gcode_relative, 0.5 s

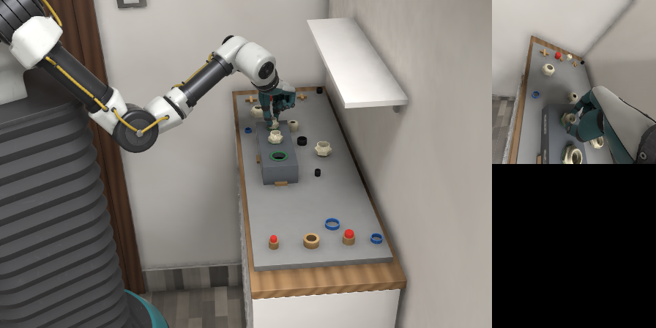R 562 -275 96, 0 -1 -100, 90 43 0, 7, tips 15 31 124, 15 64 126, 6 43 74, -10 40 66, -21 39 59. Base. Camera -231 -1314 796, 47 70 -54, 81 -58 -3

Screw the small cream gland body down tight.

G91 G1 X0.3 Y0.3 Z-0.2 A-0.3 B0.1 C-28.1 S0.0
M100 (thumb) 1.8 14.9 -5.1
M100 (index) 3.3 -14.6 -5.5
M100 (middle) 0.3 -0.2 -4.3
M100 (ring) 0.0 0.4 -4.3
M100 (little) 0.8 0.5 -4.0
